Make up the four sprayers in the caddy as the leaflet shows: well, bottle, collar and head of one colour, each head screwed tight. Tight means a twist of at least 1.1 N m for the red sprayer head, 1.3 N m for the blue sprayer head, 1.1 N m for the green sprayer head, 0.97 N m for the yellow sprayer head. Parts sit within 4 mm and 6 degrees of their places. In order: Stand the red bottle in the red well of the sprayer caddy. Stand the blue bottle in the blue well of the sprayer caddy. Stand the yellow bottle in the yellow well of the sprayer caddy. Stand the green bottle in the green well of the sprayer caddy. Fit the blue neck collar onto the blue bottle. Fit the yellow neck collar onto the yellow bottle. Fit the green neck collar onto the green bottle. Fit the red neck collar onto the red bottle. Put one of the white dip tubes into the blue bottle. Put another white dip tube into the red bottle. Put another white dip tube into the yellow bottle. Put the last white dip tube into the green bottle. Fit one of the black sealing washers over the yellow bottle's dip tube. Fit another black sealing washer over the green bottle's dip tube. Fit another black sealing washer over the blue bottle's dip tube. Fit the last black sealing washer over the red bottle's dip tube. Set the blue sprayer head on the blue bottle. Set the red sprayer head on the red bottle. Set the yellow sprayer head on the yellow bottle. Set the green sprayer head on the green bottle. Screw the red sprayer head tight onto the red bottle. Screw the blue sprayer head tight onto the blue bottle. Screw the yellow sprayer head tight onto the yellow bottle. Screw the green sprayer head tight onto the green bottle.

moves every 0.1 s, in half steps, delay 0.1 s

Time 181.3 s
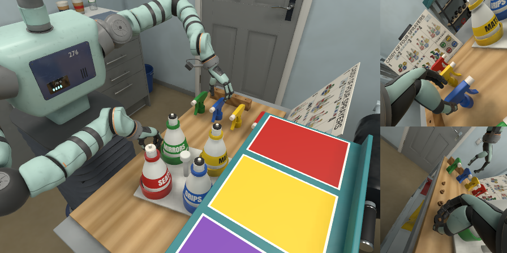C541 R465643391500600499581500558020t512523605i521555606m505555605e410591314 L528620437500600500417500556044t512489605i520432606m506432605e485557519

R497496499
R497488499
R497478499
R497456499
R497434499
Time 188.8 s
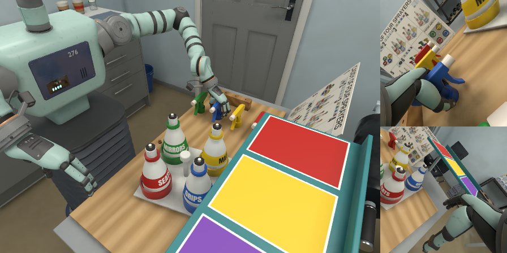C541 R445587316500600500595500467081t513490603i520589604m505589605e353545297 L528641437500600500417500556029t513482604i520440605m506440605e487571517

hold
L499496503
hold
hold
hold
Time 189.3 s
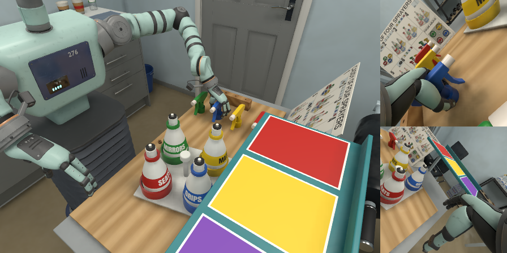C541 R445587316500600500595500467081t513490603i520589604m505589605e353545297 L529641438500600500417500556029t513482604i520440605m505440605e487571517

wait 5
L498488501
L498474501
L497450499
L496428493
L493414476500504500500
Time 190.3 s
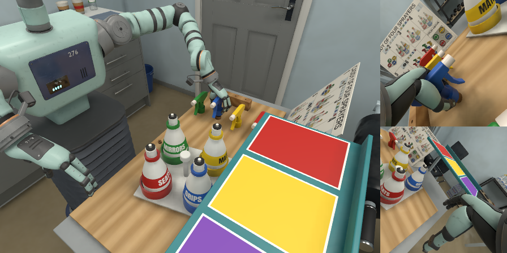C541 R445587316500600500595500467081t513490603i520589604m505589605e353545297 L529633437500600500417500556029t513482604i520440605m505440605e487567518

L488410457500510500500
L485414441500516500500
L481422428500522500500
L481430421500526500500
L481436417500528500500
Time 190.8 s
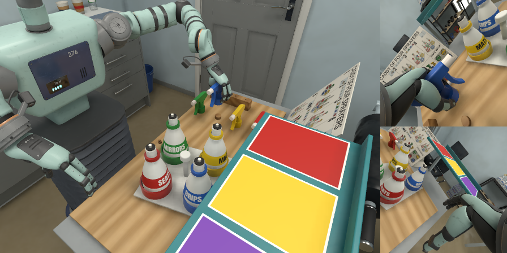C541 R445587316500600500595500467081t513490603i520589604m505589605e353545297 L525611422500600500426500567029t513482604i520440605m505440605e491563512

L479440413500530500500
L476444410498530501500t499486497m501505499
L476448410498530501500
L478452409499532498500
L477456407499532498500
